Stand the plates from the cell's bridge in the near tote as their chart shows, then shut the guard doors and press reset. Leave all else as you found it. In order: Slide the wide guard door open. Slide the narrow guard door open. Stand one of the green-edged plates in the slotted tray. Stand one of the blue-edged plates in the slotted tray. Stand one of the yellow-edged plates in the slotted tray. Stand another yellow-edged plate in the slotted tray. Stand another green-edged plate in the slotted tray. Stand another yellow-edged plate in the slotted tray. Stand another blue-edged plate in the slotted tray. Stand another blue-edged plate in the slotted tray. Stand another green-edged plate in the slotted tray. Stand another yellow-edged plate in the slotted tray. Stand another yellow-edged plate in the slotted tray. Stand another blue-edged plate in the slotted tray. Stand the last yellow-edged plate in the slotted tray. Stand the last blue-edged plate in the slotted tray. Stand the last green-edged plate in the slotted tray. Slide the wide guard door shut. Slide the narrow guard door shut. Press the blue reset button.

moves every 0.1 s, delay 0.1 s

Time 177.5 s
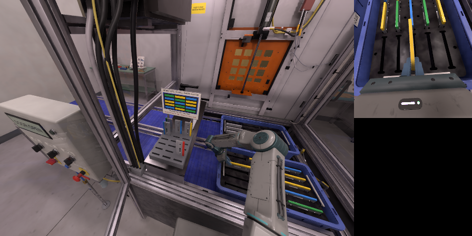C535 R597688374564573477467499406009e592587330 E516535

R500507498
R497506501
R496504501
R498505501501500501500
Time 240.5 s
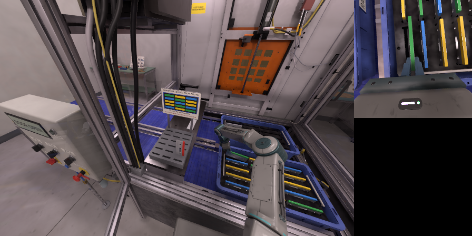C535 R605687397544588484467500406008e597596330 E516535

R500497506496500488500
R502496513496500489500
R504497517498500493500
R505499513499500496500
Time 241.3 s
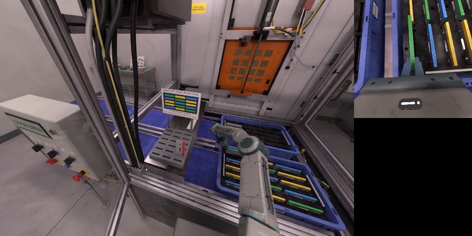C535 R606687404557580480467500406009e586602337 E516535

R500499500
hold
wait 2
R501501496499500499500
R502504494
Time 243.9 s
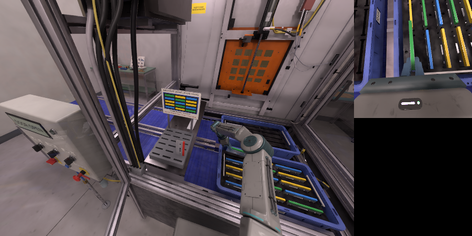C535 R607681402557579479467499406009e587597335 E516535

hold
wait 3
R499499500
R498500500
hold
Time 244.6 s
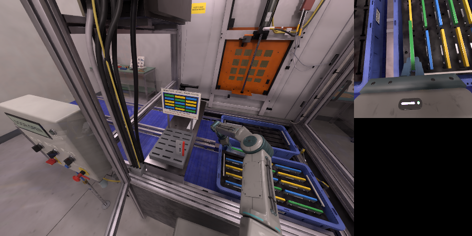C535 R607681402557579479467499406009e587598336 E516535

hold
R500499500
hold
R500500500500500499500
R500504500499500496500
R500507500497500493500
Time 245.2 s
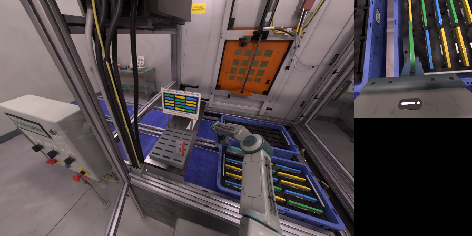C535 R607681402558579479467499406009e587598336 E516535

R499509500497500491500
R500509500497500491500
R500509499497500491500
R500508500498500492500
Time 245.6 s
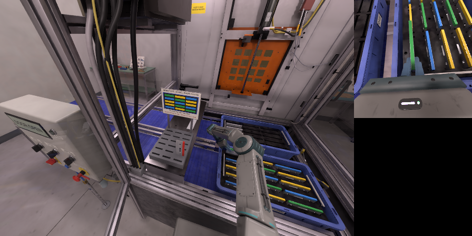C535 R607686402568569475467498406009e580604340 E516535

R500504500499499495500
hold
hold
hold
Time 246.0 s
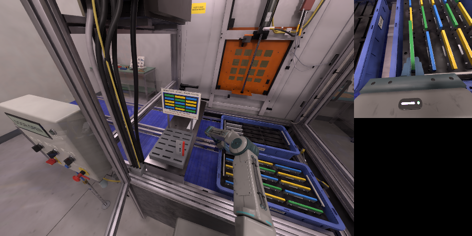C535 R607687402571566475468499405009e579606341 E516535

hold
R501501499
R502503498500501500500
R502505498
R500505499
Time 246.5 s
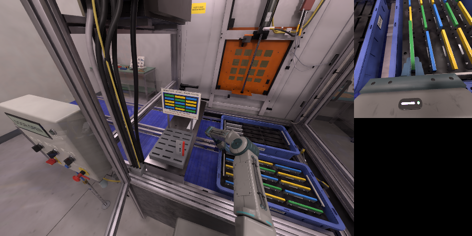C535 R607688402570566475467499406009e579606340 E516535

R499505500
R499505500
R498504501500500500500
R497503501501500501500e503505500
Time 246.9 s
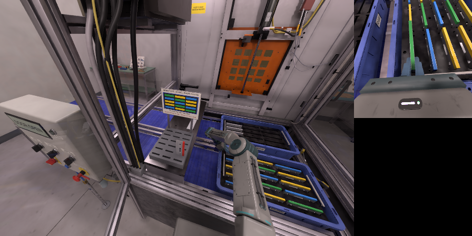C535 R607690402570567475467499406009e579608341 E516535

R498504500502500503500e508501497
R501507499502500506500
R502510499502500507500
R502513499502500506500
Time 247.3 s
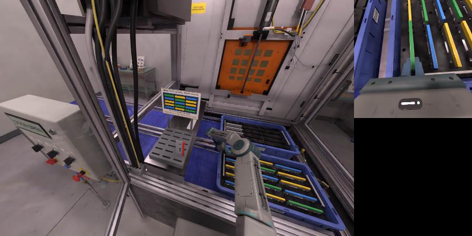C535 R607693402566572476467499406009e581608340 E516535

R501509500
hold
R500499500
hold
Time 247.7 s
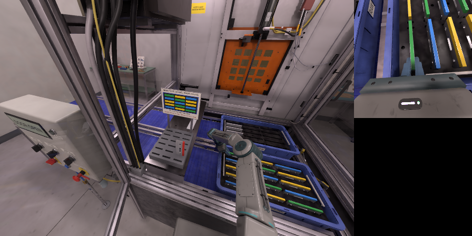C535 R607696402563574477467499406009e583609339 E516535

hold
hold
hold
R501499499
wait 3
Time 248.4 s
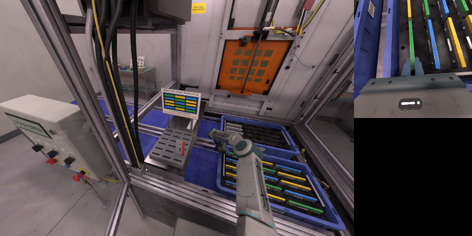C535 R607696401563574477467499406009e584609339 E516535

R500499500500500500518
hold
R500500500
hold
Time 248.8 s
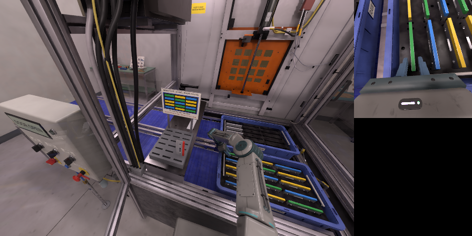C535 R607696402563575477467499406027e584609339 E516535

R500497500
R499481500
R498463500
R498453500
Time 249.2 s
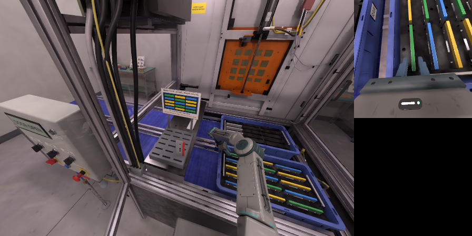C535 R607691402563574477467499406027e584607339 E516535

R498455501e504474493
R499472501e502485496
Re500495499
hold
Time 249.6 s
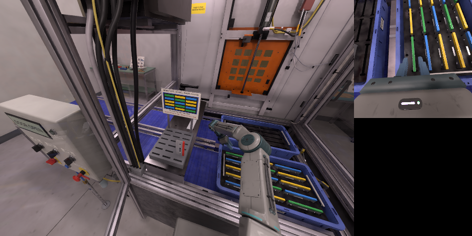C535 R607676402563575478467500406027e585596336 E516535

hold
hold
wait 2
R498500501501500501500
R496500503503499502500
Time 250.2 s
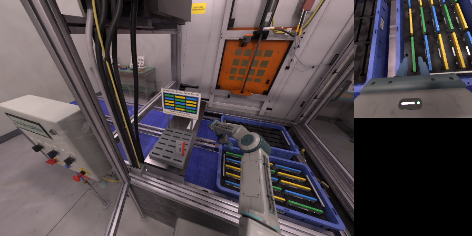C535 R606676402563575478467500406027e585596336 E516535

R494499506505498503500e498489498
R492499509508498504500e496485498
R488499510510498505500e496482497
R485499511511498506500e495480496
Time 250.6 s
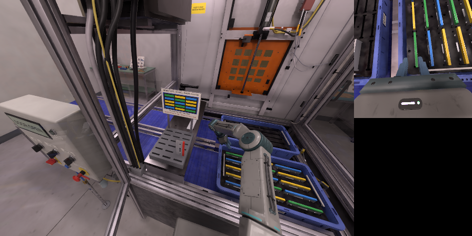C535 R603676405559580487469508405027e584590335 E516535

R483498512513499508500e494476494
R480497512515500510500e493473492
R479495511516501511500e493470490
R478492510517502512500e492468488
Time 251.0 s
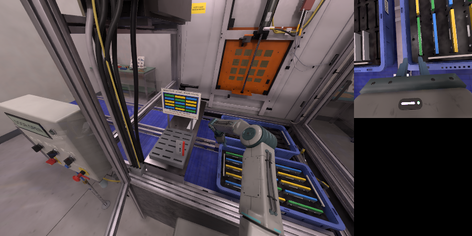C535 R595675410548588505467523408027e581579332 E516535

R478489509518503514500e491466486
R478486507519505516500e490465483
R480481506520507517500e489464481
R482476505522509518500e488464479
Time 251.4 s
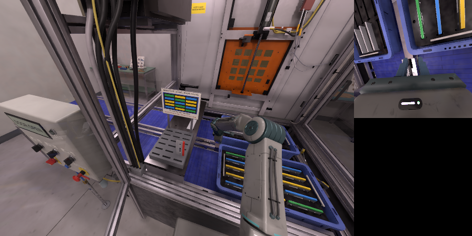C535 R585669413530592527454538420027e576565326 E516535

R486470505523511519500e488464476
R490464504523512520500e488465474
R495459503524513520500e488466473
R500453501525514519500e488468471
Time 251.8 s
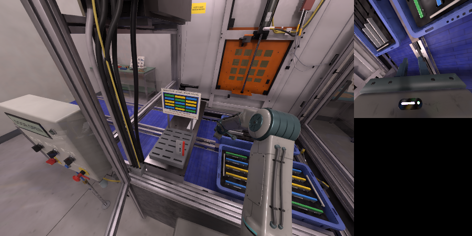C535 R581655415512584553429545446027e570550315 E516535

R505448499526515519500
R510443496527515519500
R515440492527515518500
R519439489527515517500e486477469
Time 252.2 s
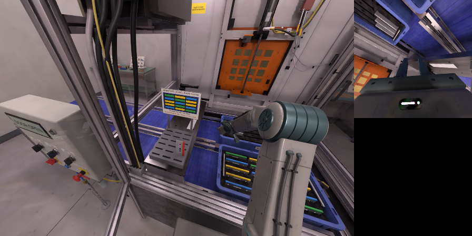C535 R584635414508564577411539477027e567541305 E516535

R521439486527514515500e486480471
R522441482526512513500e488483471
R523444478525511512500e491486473
R522449477523510510500e492488475
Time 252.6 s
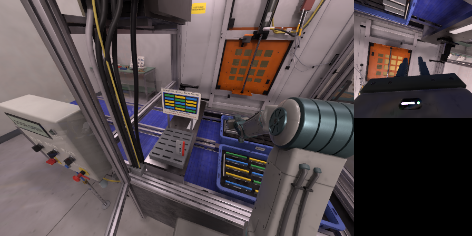C535 R593609407515533593403522508027e562532292 E516535

R521454477520509508500e493490478
R518461478517507507500e494492481
R515469480515506506500
R511477484511505504500
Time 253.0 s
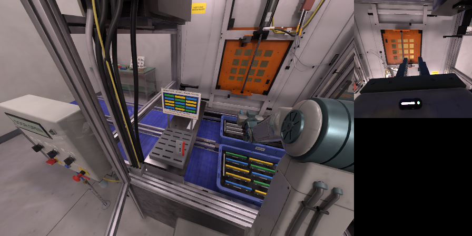C535 R602591398524509597403506524027e558527282 E516535

R508484488507503502500
R504492493504502501500
R502497498
hold
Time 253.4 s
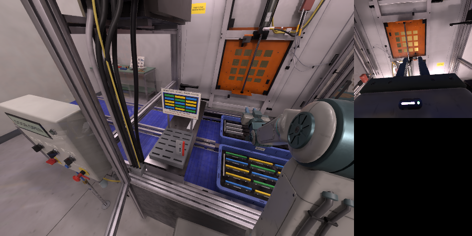C535 R604585393528500596404500528027e558526278 E516535

hold
hold
hold
B496500498
B490500496
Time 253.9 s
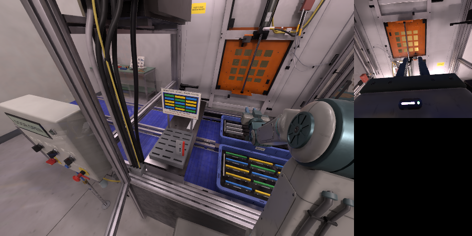C535 R604585393528500596404500528027e558526278 E516535

B483500493
B477500490
B471500487
B465501485
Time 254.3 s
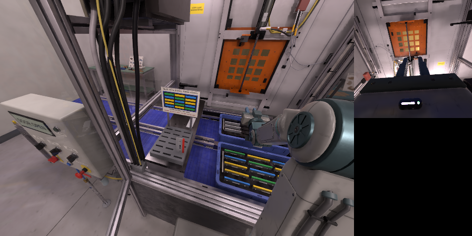C535 R604585393528500596404500528027e557526278 E516535

B459501483
B454501483
B449501483
B444501480
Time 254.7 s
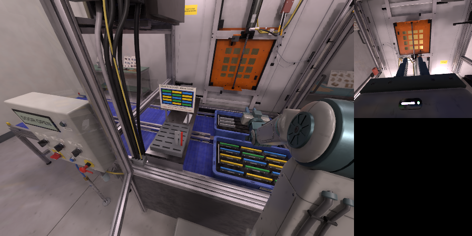C535 R604585393528500596404500528027e558526281 E516535

B440501479
B436501477
R500500499 B433502476
B430502474
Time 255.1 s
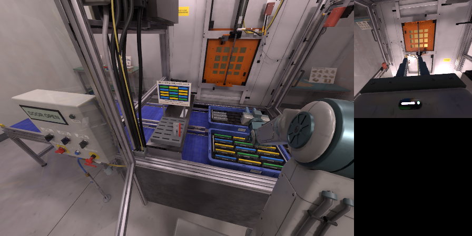C535 R604585393528500596404500528027e558526282 E516535

B428502475
B426502475
B425502474
B425502474
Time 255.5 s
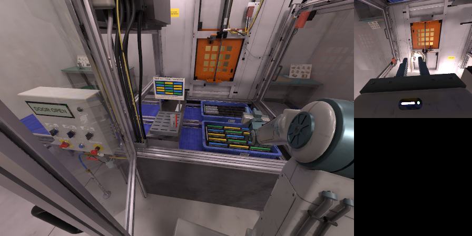C535 R604585393528500596404500528027e558526278 E516535

B425502474
B425502473
B425502474
B427502475
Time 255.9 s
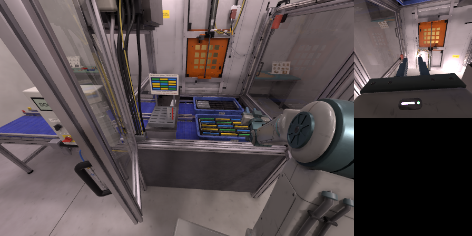C535 R604585393528500596404500528027e558526282 E516535

B429502475
B432502476
B435502478
B439501480
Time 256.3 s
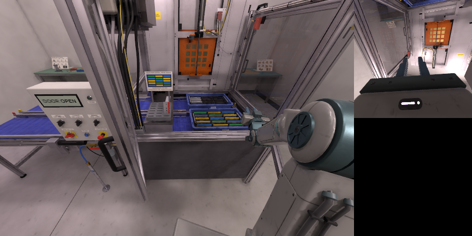C535 R604585393528500596404500528027e558526279 E516535

B443501481
B448501481
R500500501 B452501482
B457501485
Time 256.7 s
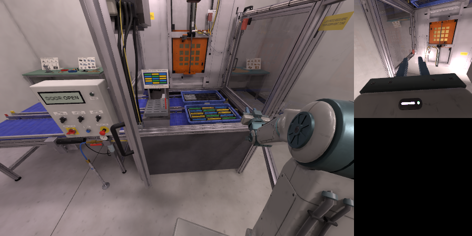C535 R604585393528500596404500528027e558526281 E516535

B463501488
B469501490
B475501492
B481500494
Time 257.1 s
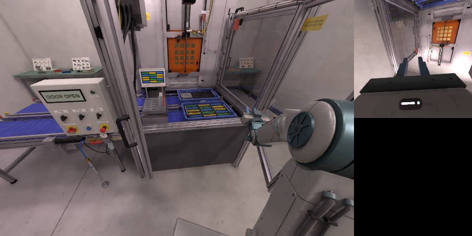C535 R604585393528500596404500528027e558526280 E516535

B488500497
B494500498
hold
hold
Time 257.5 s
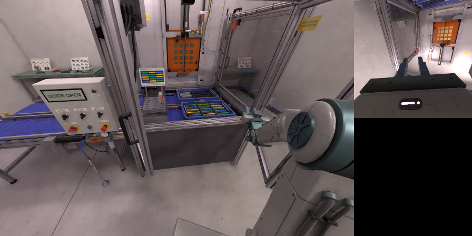C535 R604585393528500596404500528027e558526279 E516535

hold
hold
R503498480499497500500 B500500500
R506496459497494500500
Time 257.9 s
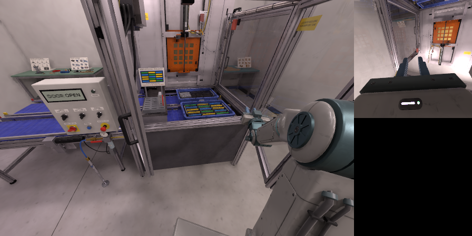C535 R604585393528500596404500528027e558526278 E516535

R508494440496492500500
R508494434495490501500
R509495432494490501500
R510495430494490501500
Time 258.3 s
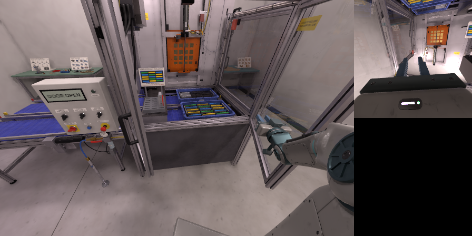C535 R608582365514507599401501514027e553522257 E516535

R510495429495490500500
R512495430495490500500
R521496434495494501500
R533497439495499501500
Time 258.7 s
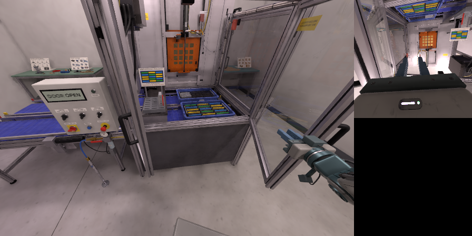C535 R612580339503513599400501503027e548522247 E516535

R548499450497505501500
R560501461499510501500
R567503471500514500500
R566503478500515500500
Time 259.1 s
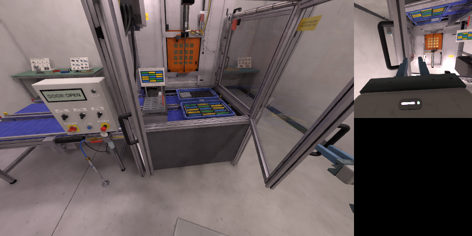C535 R633580319512516598401499512027e552522249 E516535

R550503494502511499500
R531504509504507499500
R515504513503504499500
R506501507502502499500
